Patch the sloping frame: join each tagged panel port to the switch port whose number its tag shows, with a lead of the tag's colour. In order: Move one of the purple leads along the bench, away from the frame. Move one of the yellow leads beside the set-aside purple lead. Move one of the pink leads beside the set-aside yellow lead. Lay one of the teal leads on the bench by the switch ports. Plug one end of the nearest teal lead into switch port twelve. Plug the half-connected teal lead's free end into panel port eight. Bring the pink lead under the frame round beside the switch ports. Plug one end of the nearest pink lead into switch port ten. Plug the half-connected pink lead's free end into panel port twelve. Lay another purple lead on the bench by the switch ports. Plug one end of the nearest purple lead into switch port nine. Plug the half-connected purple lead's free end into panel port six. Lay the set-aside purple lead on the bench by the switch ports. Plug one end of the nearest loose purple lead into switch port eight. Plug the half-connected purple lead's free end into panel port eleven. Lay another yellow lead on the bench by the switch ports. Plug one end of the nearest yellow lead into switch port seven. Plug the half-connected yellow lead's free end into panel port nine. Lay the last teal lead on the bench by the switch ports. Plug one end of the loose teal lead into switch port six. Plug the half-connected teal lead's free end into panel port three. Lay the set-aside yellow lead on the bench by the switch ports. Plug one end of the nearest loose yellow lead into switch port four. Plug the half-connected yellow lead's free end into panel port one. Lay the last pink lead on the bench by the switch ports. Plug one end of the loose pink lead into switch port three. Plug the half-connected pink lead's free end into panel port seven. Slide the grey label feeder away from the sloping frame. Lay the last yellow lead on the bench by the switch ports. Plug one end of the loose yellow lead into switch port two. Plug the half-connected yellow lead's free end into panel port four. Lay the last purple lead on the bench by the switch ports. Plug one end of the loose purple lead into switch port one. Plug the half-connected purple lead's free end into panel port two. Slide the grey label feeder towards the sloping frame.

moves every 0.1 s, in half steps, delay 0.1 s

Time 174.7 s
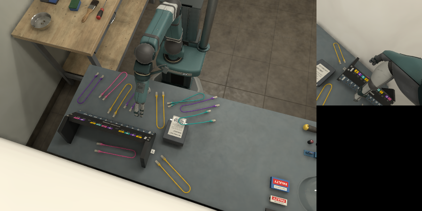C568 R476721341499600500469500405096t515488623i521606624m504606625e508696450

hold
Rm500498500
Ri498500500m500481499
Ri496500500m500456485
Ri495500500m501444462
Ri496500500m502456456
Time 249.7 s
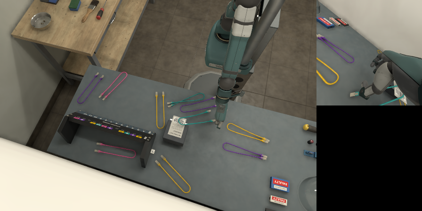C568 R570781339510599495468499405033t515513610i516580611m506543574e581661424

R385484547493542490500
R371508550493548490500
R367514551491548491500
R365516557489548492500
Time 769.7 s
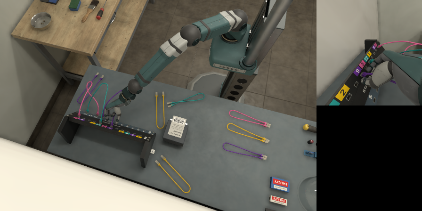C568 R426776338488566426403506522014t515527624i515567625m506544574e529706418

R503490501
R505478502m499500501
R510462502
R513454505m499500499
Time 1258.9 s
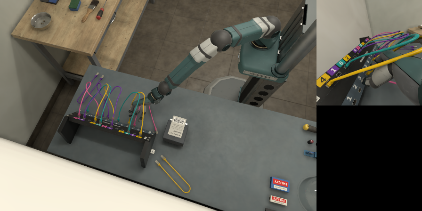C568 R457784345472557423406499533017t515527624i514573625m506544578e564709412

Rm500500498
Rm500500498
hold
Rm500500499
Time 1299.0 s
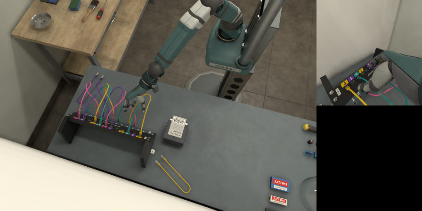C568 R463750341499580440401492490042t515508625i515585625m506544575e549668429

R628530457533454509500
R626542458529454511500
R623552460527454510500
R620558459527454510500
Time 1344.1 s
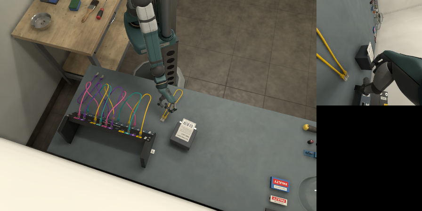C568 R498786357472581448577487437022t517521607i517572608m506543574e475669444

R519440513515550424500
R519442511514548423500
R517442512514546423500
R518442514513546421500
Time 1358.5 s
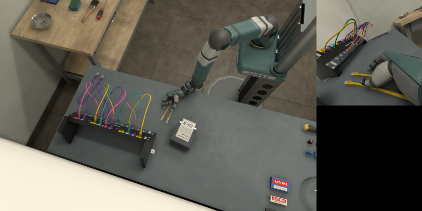C568 R501810369464536414408502539016t516525625i515567626m506543574e562708413

Rt499505499i500495499m500500499
Rt499501500i500501500m500500501
Rt499501500m500500501
Rm500500501
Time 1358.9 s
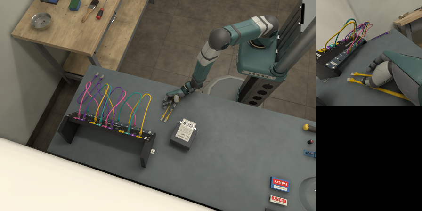C568 R501810369464535414408502539010t516528624i515563625m506543574e562708413

hold
Rt498500500
R500498500
R499488498
R495478494
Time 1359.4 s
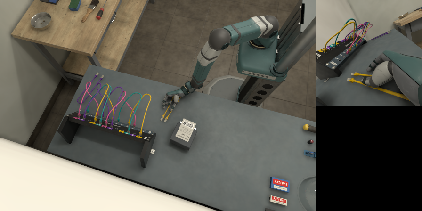C568 R501810369464535414408502539012t516528625i515565625m506543575e562707413

R488482479501498502500
R478492464501496502500t501500500
R475502456501496502500
R474504459499496503500
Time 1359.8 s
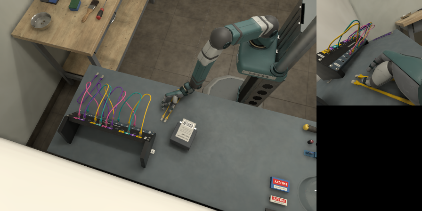C568 R498807365466536413407501537012t514528624i515565625m506543575e563706412

R482508471
R489512481500498500500
R496516491
R498516496t498500500
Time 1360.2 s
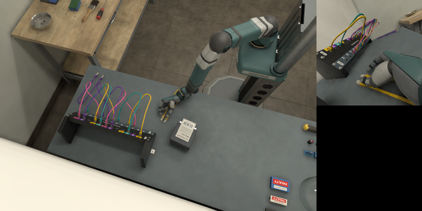C568 R494808358467535412406500535011t517528624i515565625m506543575e563710410

R498514501t496499500
Rt493500500
Rt491500500
Rt490500499
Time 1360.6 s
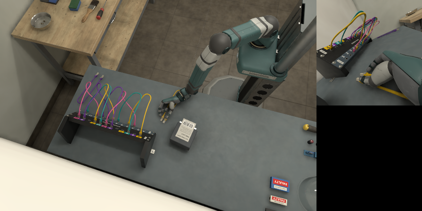C568 R494810357468534412406500535012t522528625i515565625m506543575e563711409

Rt489500499
R499510503t488500499
R500514504t487500499m499500499
Rt486501499
Rt484501499
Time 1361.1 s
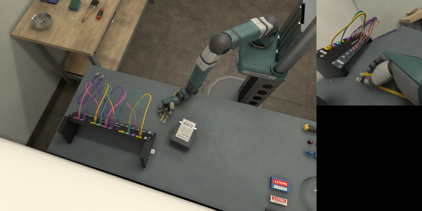C568 R494810357467534412406500535012t522527624i515565625m506544574e563712409

hold
Rt482501499
Rt481501499
Rt480501499
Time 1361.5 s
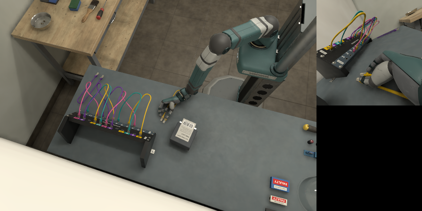C568 R494810357467534412406500535012t522528624i515565625m506544574e563712409

Rt478501498m501500500
Rt488499499i500496500
Rt493499500
Rt494499500i500496500
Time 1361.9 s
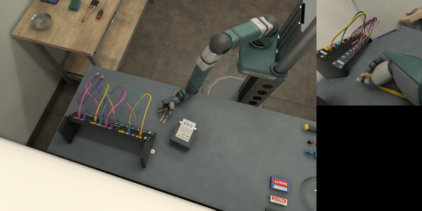C568 R494810357467534412406501535011t521528624i515564625m507544574e563711409

Ri500496500
Ri500496500
Ri501495500
hold
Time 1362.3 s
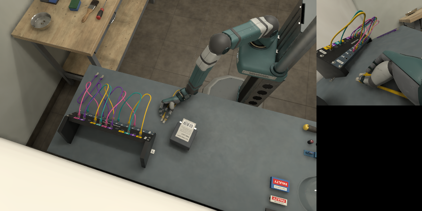C568 R494810357467534412406500535009t523528624i516560625m507543574e563712409

Rt492504499i501496499
Rt493510498i501492497m500500498
Rt493516496i502487495m500500497
Rt493517496i502487495m500500497
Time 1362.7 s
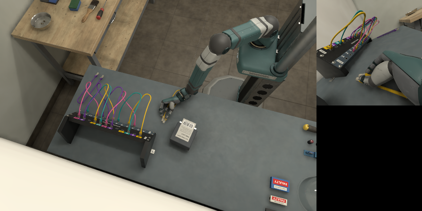C568 R494810357468534412406500535006t524528624i517555625m507543573e563712409

R497510504m500500497
Rt493516495i502490496m500500497
Rt493516495m500500497
Rt493517495m500500497
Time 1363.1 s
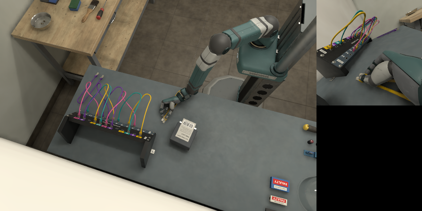C568 R495810357468534412406500535003t524530624i517552624m507544569e563712409

Rt493516495m500500497
Rm500500497
Rm500500497
Rm500500497
Rm500501498
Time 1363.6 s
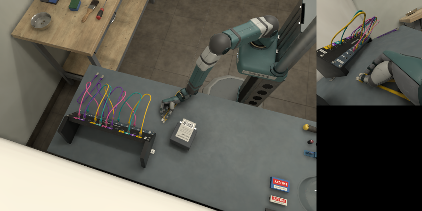C568 R495810357468534412406500535003t524530624i518552624m507544565e563712409

hold
Rm500501499
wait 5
Ri501489496
hold
hold
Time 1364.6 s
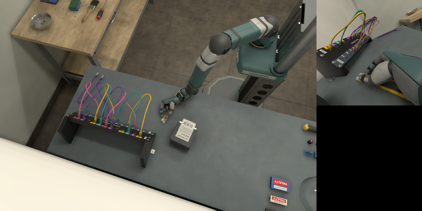C568 R495810357468534412406500535004t524530624i518552624m507545563e563712409

hold
hold
hold
hold
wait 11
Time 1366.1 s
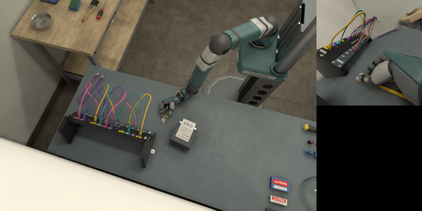C568 R495810357468534412406500535004t525530624i517552624m507545563e563712409

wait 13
Ri502489495
hold
hold
Ri501489495
R499502498500500500500
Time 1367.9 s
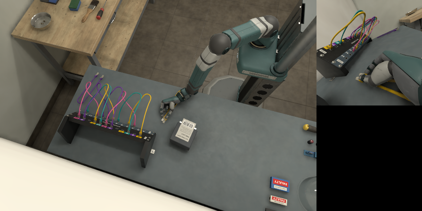C568 R495810357468534412406500535004t525529624i518552624m507545563e563712409

hold
hold
Rt495516495
hold
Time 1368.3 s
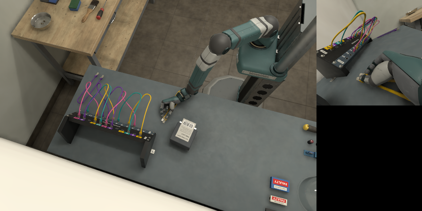C568 R495810357468534412406500535004t523530624i518552624m507545563e563712409

R500500500500500500500
Rt496516495
hold
Rt499515495
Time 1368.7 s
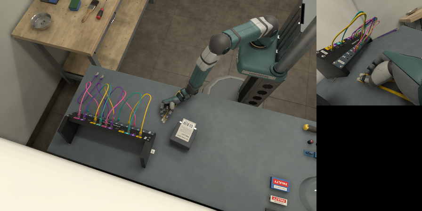C568 R495809357468533411406500534003t521530624i518552624m507545563e563711409

R500500500500500500500
hold
Rt500515495
Rt500511497i501489495
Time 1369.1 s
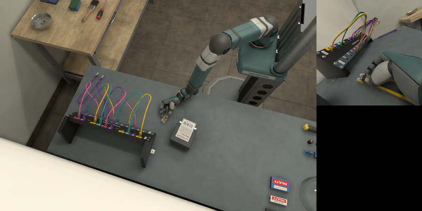C568 R495809356468533411406500534000t521534623i518551623m507545563e563711409

hold
Rt500507498i501491496
R500510504502500499500t500503499i501496498
R500518509504500498500t500499500i501501500
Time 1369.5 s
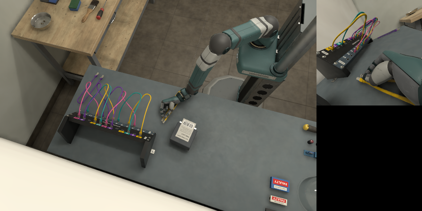C568 R494809356468533411406500534000t521536623i517550623m507545563e563711409

R502518508504500498500t499497500i500503500
R502514504t497494500i500504500
hold
Ri500502500
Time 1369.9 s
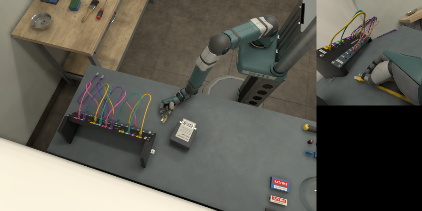C568 R494810357467534412406500535000t526536622i518554624m507545563e563712409

Rt496497501
hold
Rt496498500
Rt495499500
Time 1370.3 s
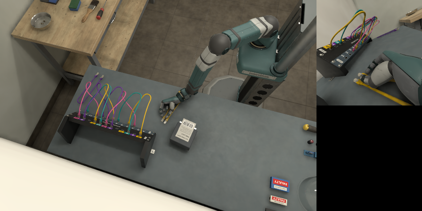C568 R494811357468535412406500534006t523530623i518556624m507545563e563712409

Rt495500500
R499504503
Rt496502500
Rt496503499
